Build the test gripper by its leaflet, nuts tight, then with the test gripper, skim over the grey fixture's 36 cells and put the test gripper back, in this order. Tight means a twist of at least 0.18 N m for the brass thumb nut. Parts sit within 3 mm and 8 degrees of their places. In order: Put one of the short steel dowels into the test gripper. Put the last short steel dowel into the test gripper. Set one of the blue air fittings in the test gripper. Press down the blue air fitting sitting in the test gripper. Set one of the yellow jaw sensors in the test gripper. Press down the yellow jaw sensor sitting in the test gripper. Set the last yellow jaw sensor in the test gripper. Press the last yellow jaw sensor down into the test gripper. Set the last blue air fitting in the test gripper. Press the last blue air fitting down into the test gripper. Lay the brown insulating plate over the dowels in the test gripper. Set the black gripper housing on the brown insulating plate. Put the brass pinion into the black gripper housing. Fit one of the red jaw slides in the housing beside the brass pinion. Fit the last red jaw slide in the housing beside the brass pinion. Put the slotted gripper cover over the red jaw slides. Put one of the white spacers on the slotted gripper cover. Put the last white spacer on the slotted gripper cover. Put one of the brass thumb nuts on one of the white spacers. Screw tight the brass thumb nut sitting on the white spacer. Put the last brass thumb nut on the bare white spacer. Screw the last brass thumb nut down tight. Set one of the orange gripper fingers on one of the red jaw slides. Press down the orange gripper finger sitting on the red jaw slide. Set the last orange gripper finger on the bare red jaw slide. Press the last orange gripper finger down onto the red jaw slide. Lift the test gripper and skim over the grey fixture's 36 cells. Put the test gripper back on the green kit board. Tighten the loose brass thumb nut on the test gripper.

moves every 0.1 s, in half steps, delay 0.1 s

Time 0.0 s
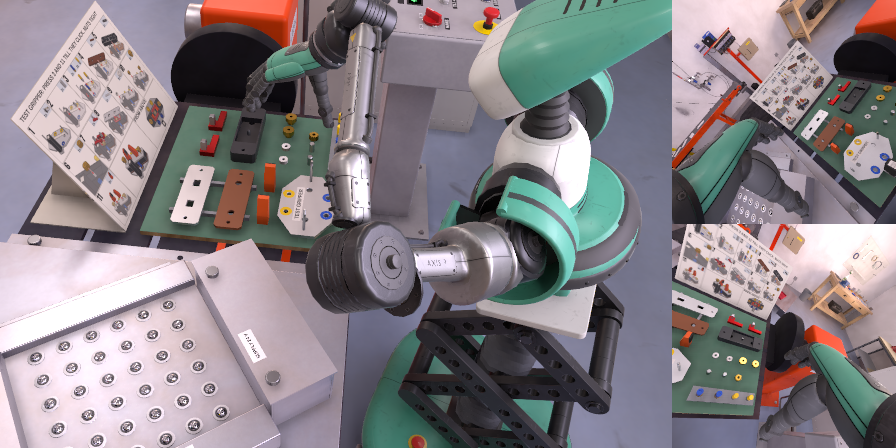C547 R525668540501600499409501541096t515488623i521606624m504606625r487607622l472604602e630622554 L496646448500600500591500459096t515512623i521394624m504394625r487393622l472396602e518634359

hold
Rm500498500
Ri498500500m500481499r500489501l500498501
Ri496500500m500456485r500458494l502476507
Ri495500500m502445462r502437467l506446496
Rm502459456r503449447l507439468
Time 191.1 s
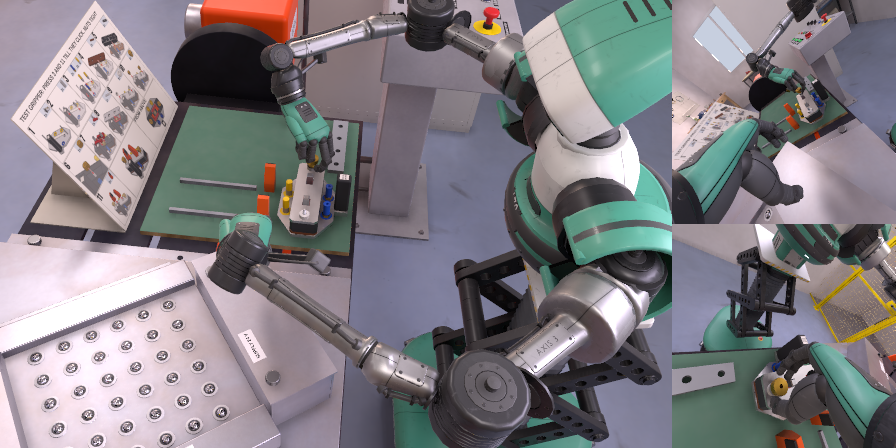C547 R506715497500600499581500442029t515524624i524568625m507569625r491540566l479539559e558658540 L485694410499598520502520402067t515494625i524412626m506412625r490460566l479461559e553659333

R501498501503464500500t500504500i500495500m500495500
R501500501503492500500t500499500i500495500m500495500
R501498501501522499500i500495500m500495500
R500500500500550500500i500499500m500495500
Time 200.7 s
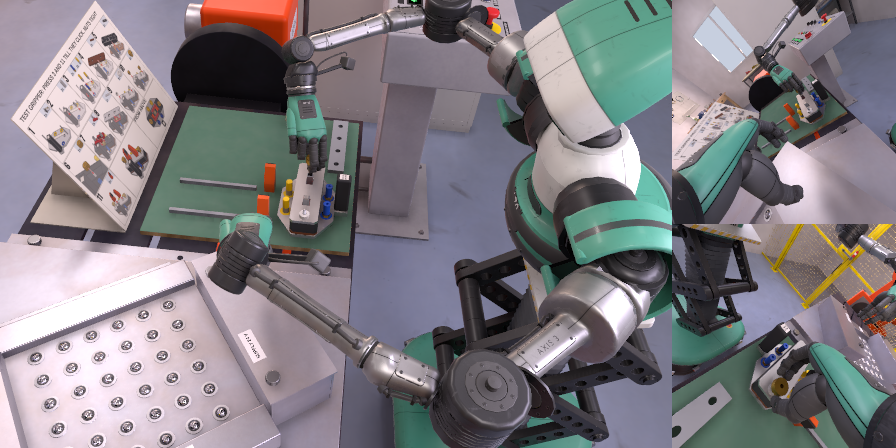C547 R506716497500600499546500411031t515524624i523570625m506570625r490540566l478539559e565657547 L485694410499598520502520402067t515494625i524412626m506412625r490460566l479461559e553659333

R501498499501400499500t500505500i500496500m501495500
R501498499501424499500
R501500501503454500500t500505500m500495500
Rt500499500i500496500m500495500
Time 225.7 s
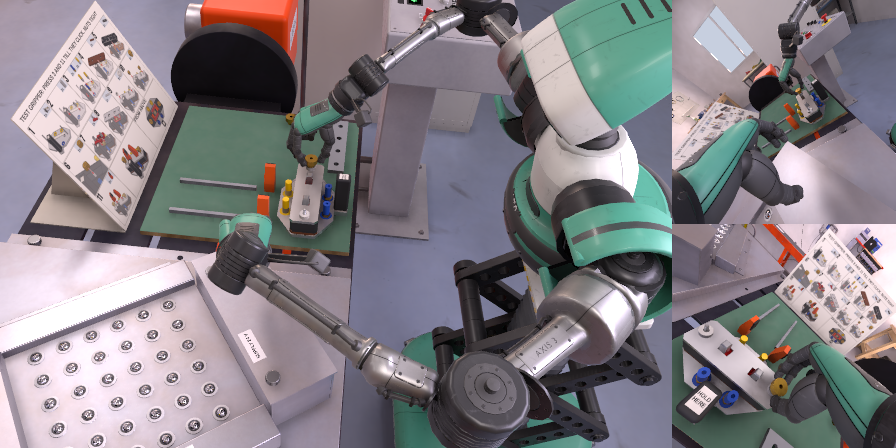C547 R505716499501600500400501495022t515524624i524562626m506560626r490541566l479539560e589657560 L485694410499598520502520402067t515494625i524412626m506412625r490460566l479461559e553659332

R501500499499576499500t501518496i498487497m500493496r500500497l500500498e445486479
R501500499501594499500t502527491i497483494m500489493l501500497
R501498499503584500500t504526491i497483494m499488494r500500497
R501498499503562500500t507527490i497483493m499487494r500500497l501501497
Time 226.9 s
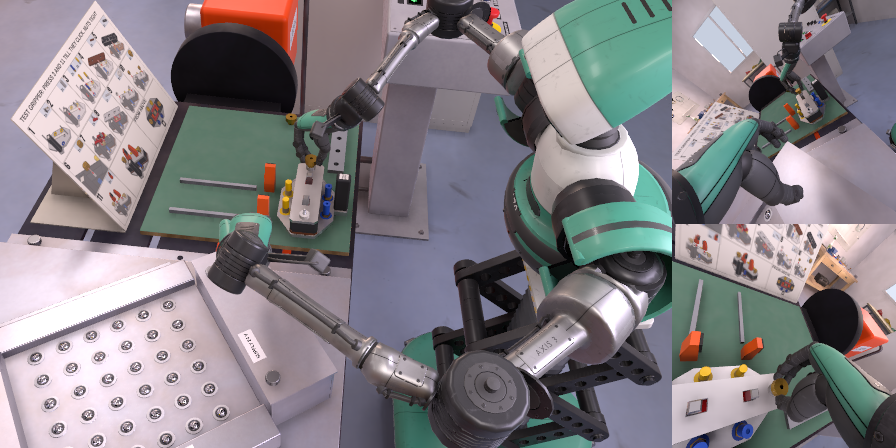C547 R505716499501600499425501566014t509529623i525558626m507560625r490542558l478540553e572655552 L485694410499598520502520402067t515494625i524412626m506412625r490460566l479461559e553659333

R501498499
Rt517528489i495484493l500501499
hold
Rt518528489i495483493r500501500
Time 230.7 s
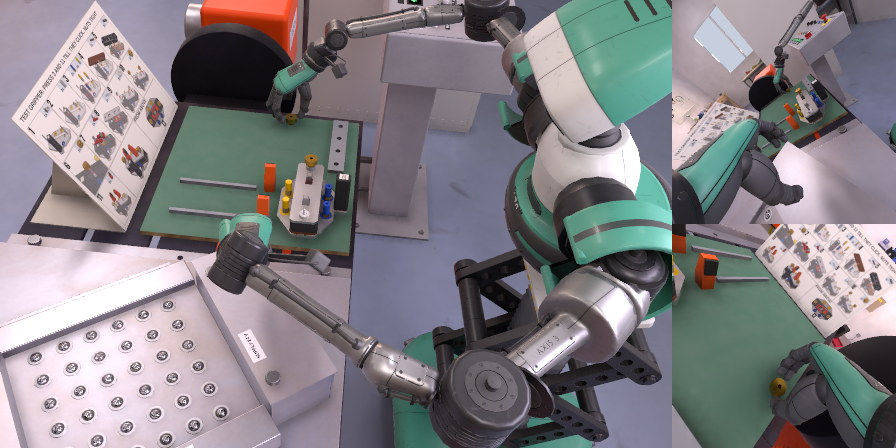C547 R492730552501600499404501473029t515524624i524568625m507568625r490541566l479539560e595661562 L485694410499598520502520402067t515494625i524412626m506412625r490460566l479461559e553659333

Rt500503500i500495500m500495500
Rt500503500i500495500m500495500
Rt500504500i500495500m500494500
Rt500499500i500495500m500494500
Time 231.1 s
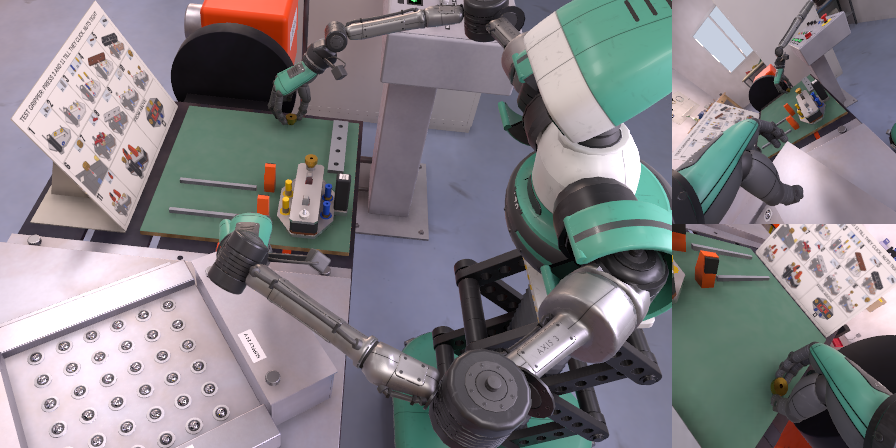C547 R492730552501600499404501473021t515527624i524563626m507562626r490541566l479539560e595661562 L485694410499598520502520402067t515494625i524412626m506412625r490460566l479461559e553659333

Ri500499500m500494500
Rt501504499i499498499m500499499
Rt501512498i499497499m499498498r500500498l500500498
Rt501514497i499495499r500500497
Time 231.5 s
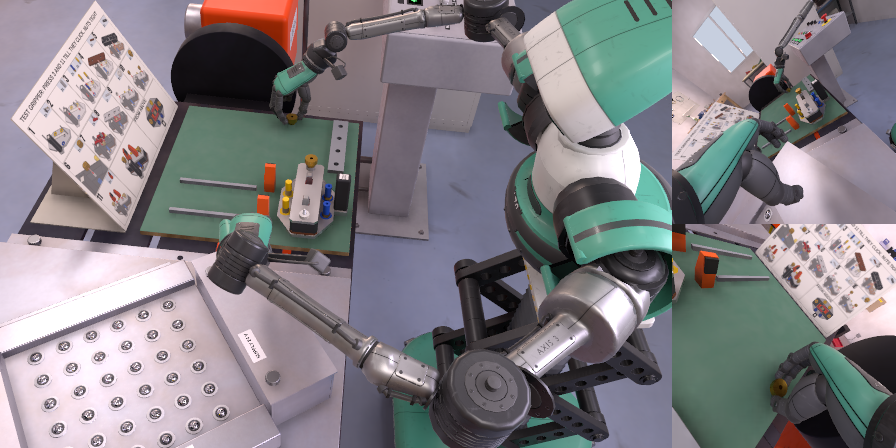C547 R492730552501600500404501472019t515526624i523562625m506559625r490541565l479539559e595661562 L485694410499598520502520402067t515494625i524412626m506412625r490460566l479461559e553659333

Rt501510498i500496499l501500497
R501498499t501509498i499494498m500496498r500500497
R500488500r500500497l501500497
R500474500500496500500t502510498
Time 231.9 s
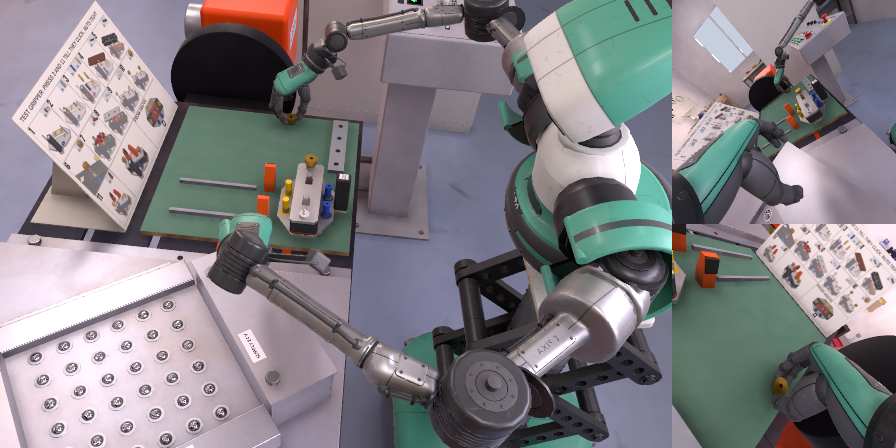C547 R492730552501600500404501472017t514528624i524562625m506559625r490540561l479539556e595661562 L485694410499598520502520402067t515494625i524412626m506412625r490460566l479461559e553659333

R500452500500486500500i499494498r500500497l500500498
R501434499500472500500l500500498
R503420489500458500500t501511497i499493498r500501497l500500498e489482500
R503420475499450499500t501512497l500501498
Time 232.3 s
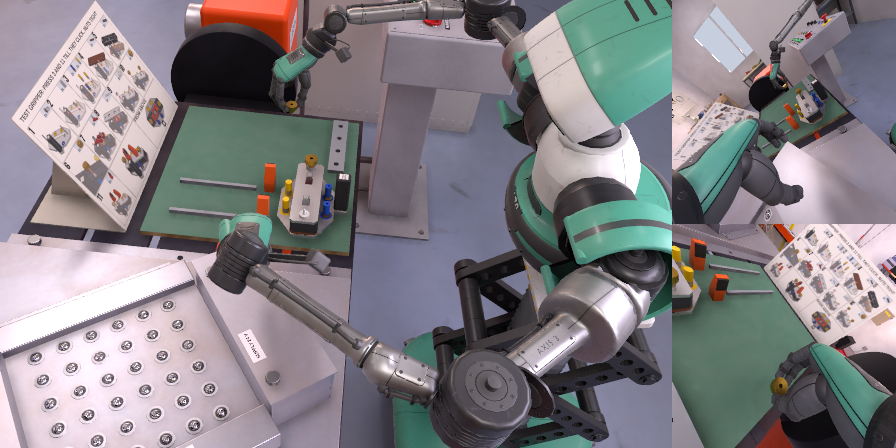C547 R492717551501600500411500454017t515528624i524562625m506559625r491540558l479539553e595659562 L485694410499598520502520402067t515494625i524412626m506412625r490460566l479461559e553659333

R504436453499446499500t501514496i499492497m500495498
R509460435501444499500r499501499l500501499
R509482426500444500500l500501499
R509494424499444499500t503513497r499501499
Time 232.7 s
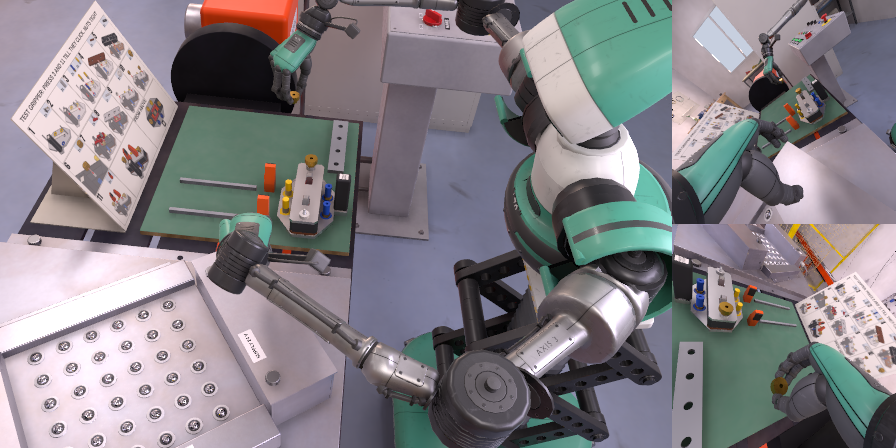C547 R493707539500600500436500423017t514529624i524562625m506559625r490542557l479541552e589657560 L485694410499598520502520402067t515494625i524412626m506412625r490460566l479461559e553659332

R509500426499444499500
R509500429500444500500
R509500429500446500500e456492481
R509500429499446499500
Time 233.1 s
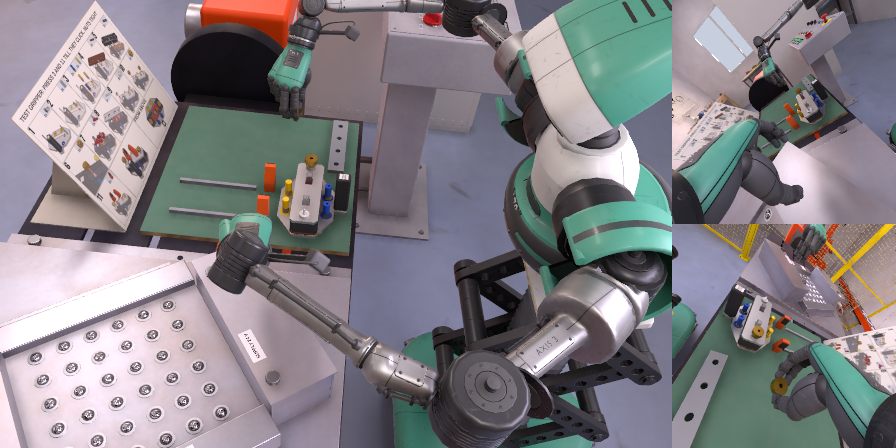C547 R495707523500600500473501404017t514528624i524562625m506559625r490542556l478541551e581656557 L485694410499598520502520402067t515494625i524412626m506412625r490460566l479461559e553659333

R509498432499444499500
R509500432500444500500
R507500431500446500500
R510498431500446500500
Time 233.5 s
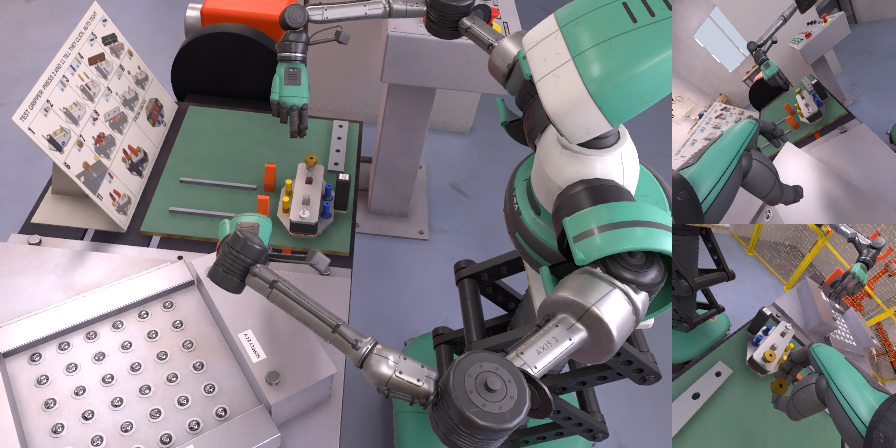C547 R497707508500600500514500401017t515528624i524562625m506559625r490542556l478541551e570656551 L485694410499598520502520402067t515494625i524412626m506412625r490460566l479461559e553659332

R510498431500446500500e446492460
R509500429501446499500
R509498426500444500500
R509500424499444499500
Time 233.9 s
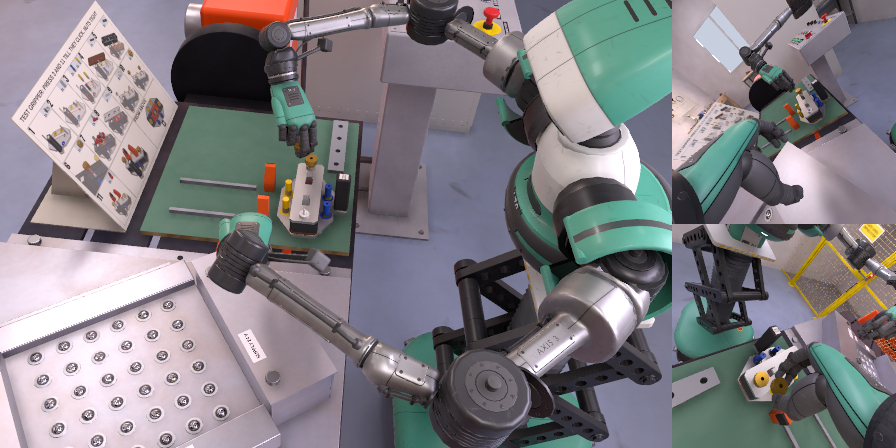C547 R499707493500600500553500415017t515528624i524562625m506559625r490542556l478541551e560655542 L485694410499598520502520402067t515494625i524412626m506412625r490460566l479461559e553659333

R509498421500446500500
R509500418500446500500e452494438
R512500412500446500500e455490432
R512500412501450499500
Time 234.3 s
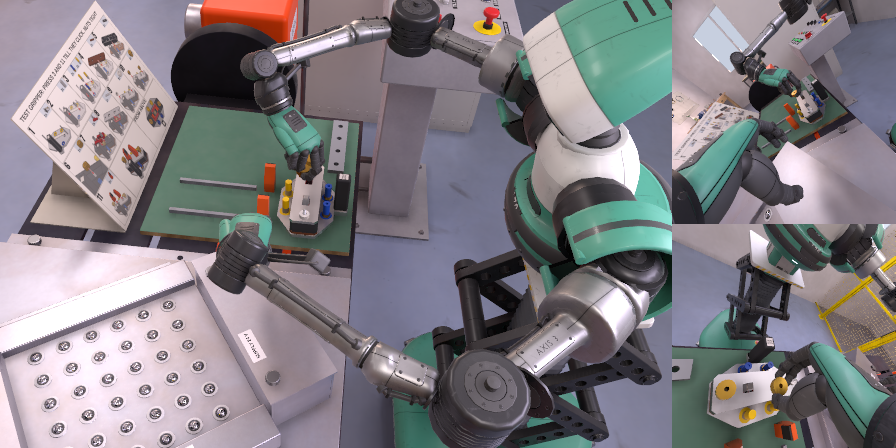C547 R502708475500600500583500444017t515528624i524562625m506559625r490542556l478541551e549654528 L485694410499598520502520402067t515494625i524412626m506412625r490460566l479461559e553659333

R510502422500460500500
R507508439500472500500
R506514463500486500500
R503516483
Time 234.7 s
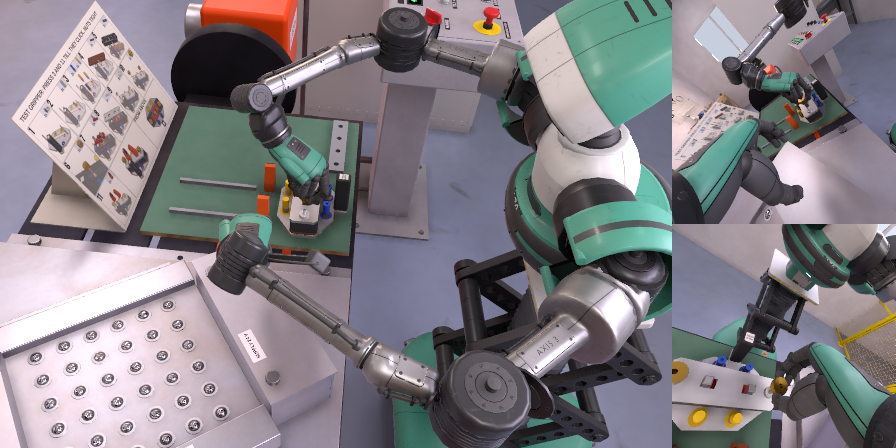C547 R503709462501600500593500463017t515528624i524562625m506559625r490542556l478541551e544655517 L485694410499598520502520402067t515494625i524412626m506412625r490460566l479461559e553659333

R501510496
hold
Rt502514496i498492498m500496499r500501499
hold
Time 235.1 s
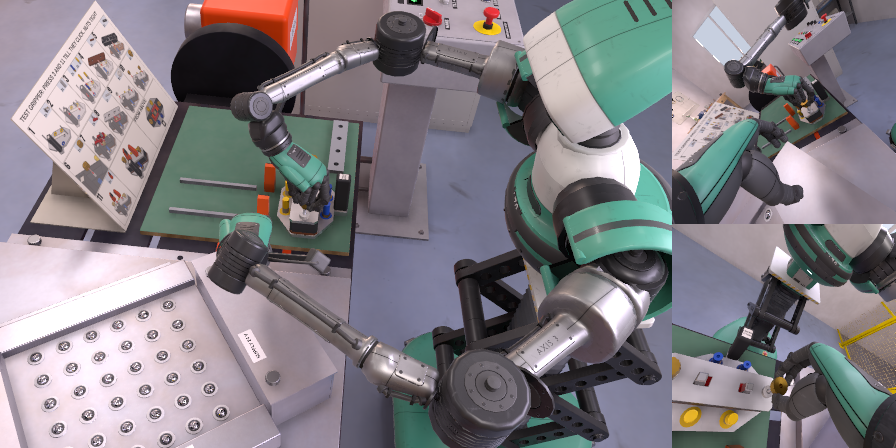C547 R504711461500600500593500463017t515529624i524562625m506559625r490542556l478541551e544656517 L485694410499598520502520402067t515494625i524412626m506412625r490460566l479461559e553659333

hold
R499504501501500501500
R496508501503500500500
R497510500
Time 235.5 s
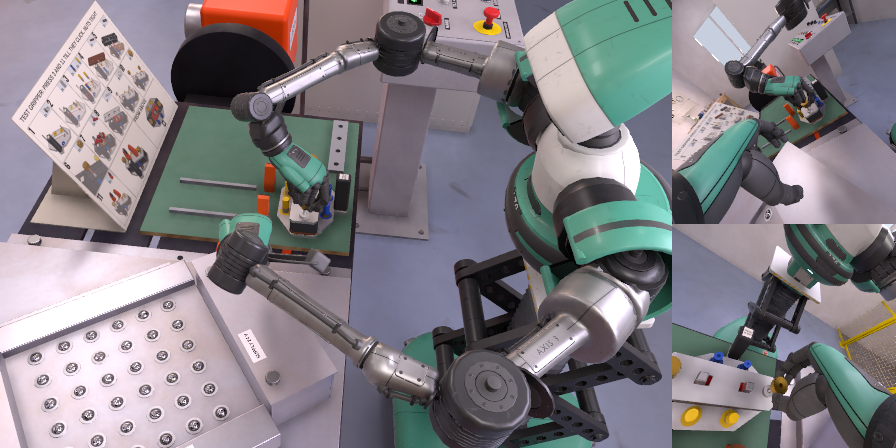C547 R503712462500600501593500463017t515529624i524562626m506560626r490543556l478541551e543657516 L485694410499598520502520402067t515494625i524412626m506412625r490460566l479461559e553659333

R500508500
R500508500
R500508500
R500510500
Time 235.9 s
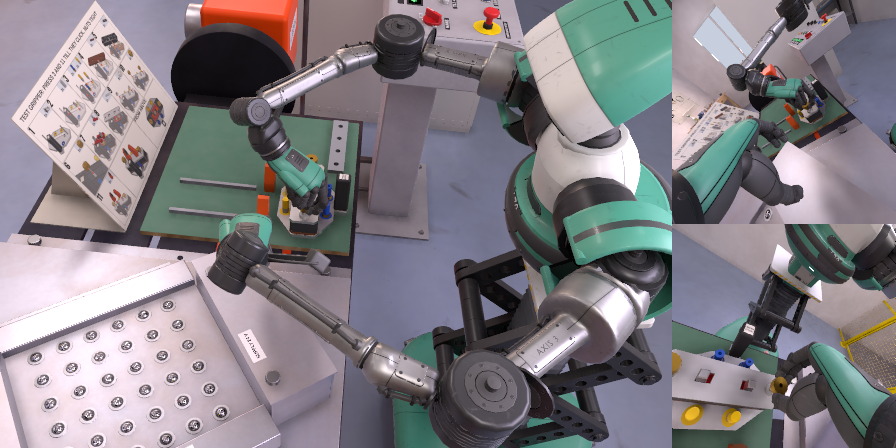C547 R503714461501600501593500463017t515529624i524562626m506560626r490543556l478541551e543658516 L485694410499598520502520402067t515494625i524412626m506412625r490460566l479461559e553659333

R501510501
hold
hold
R501500499499524501500e507496521
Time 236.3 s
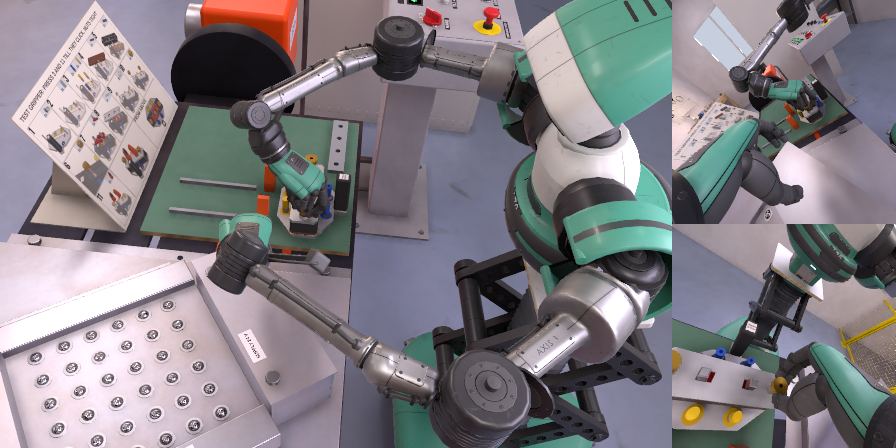C547 R503715462500600501593500463017t515529624i524562626m506559625r490543556l478541551e543658516 L485694410499598520502520402067t515494625i524412626m506412625r490460566l479461559e553659333

R503500500497552503500
R501498501499582501500e535496572
R501498501497604500500
R501498501497614500500e560488589
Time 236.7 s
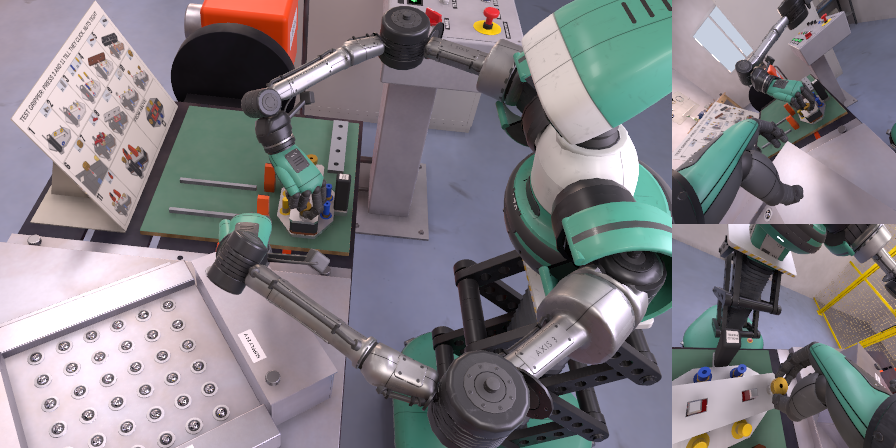C547 R503715462500600501559501419017t513529624i523561625m506559625r490543556l478541551e550657530 L485694410499598520502520402067t515494625i524412626m506412625r490460566l479461559e553659333

R501498501499616501500
R501500501500612500500
R501500501497606500500t505513496i499492497l500501500e555462550
R501500501497594500500
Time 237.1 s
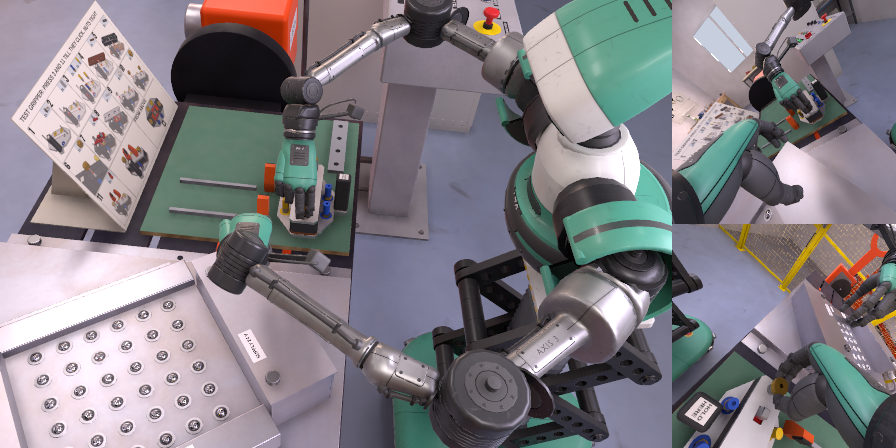C547 R502715462501600501481501402017t513529624i524561625m506560626r490543556l478541551e562652544 L485694410499598520502520402067t515494625i524412626m506412625r490460566l479461559e553659333

R501500501499582501500
R503500500499574501500e516458507
R503500500500572500500e507470501
R503500500501574499500e501504501 Le500504500
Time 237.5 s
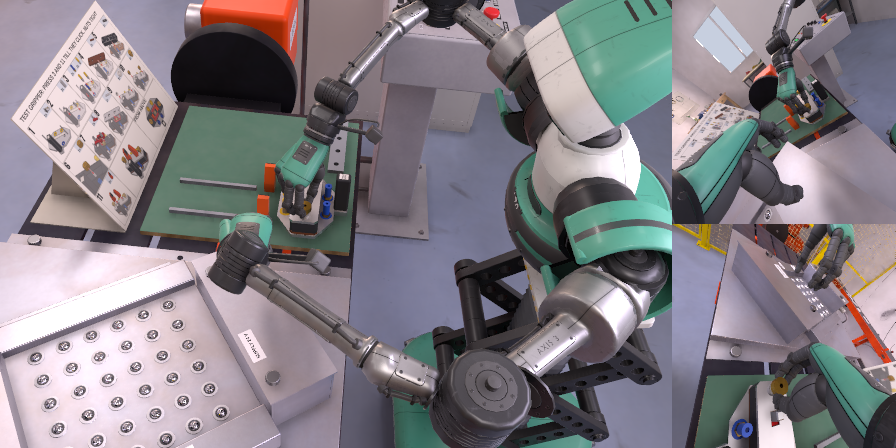C547 R502715462501600500431501428017t513529624i524561625m506560626r490543555l478542551e566644546 L485695410500598520502520402067t515494625i524412626m506412625r490460566l479461559e553660333

R501500499501576501500e492530500
R503500500501582501500t506513497e479538490
R503500500500596500500
R501500499501608499500
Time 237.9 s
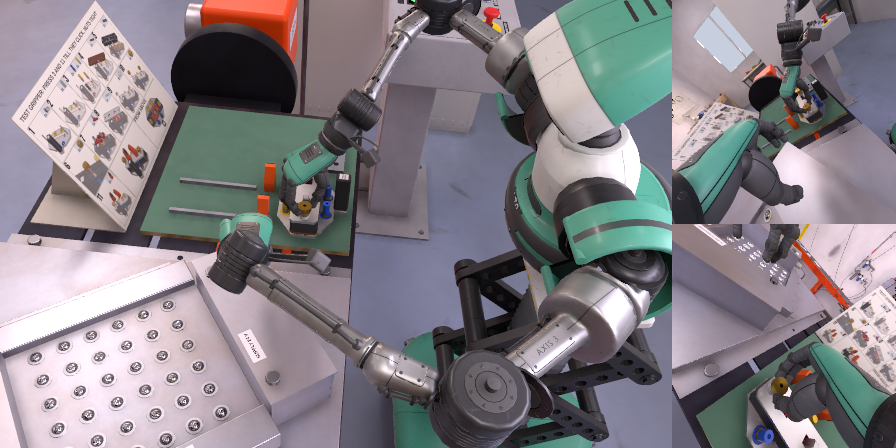C547 R503715463502600499402502482017t514529624i524562625m507560626r490543555l478542551e563650544 L485694410499598520502520402067t515494625i524412626m506412625r490460566l479461559e553660333

R503498497503614500500e432492426
R503498497503610500500t503508498i499494498m500497498
R501500496503590500500t501502500i500499500m500499500e448494428
R501498496503562500500t500499500i500501500m500501500
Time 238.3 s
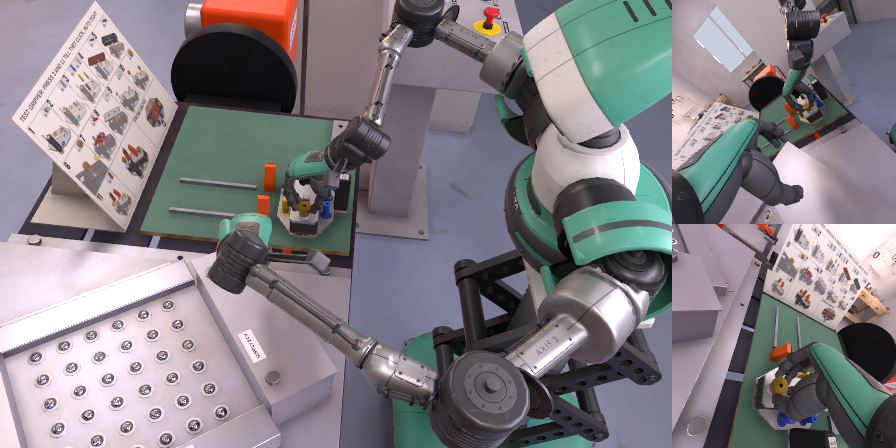C547 R503716463502600498416502555018t514529624i524562625m507560625r490543555l478542551e550649529 L485694410499598520502520402067t515494625i524412626m506412625r490460566l479461559e553660333

R500498497503532500500i500502500m500501500
Rt501498500i500502500m500502500
Rt501498500i500503500m500502500
Rt501495500i500505500m500508500r500499502l500499501
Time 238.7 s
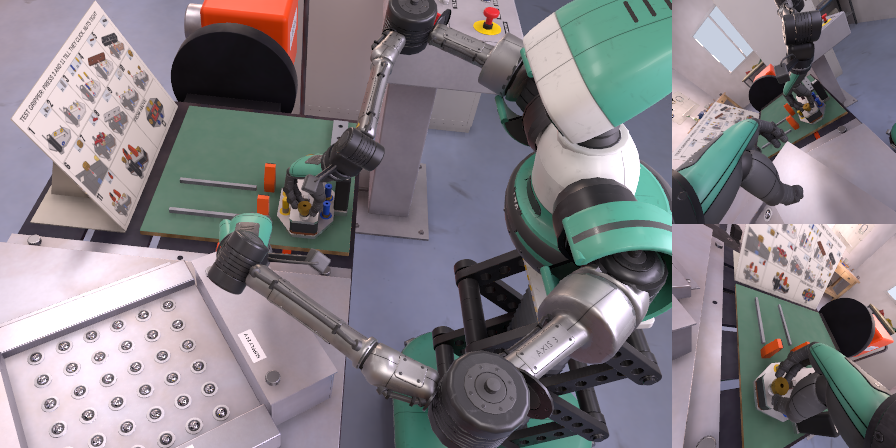C547 R503715463501600499425502566023t514526624i524565625m507563626r490543555l478542551e548649526 L485694410499598520502520402067t515494625i524412626m506412625r490460566l479461559e553660333

Ri500505500m500509499r500498506l501498505
Rt500498500m500506499r500499504l500499503
R501500501500490500500t500501500m500501500r500497504l501498505
R501498501500466500500r500499505l501499504
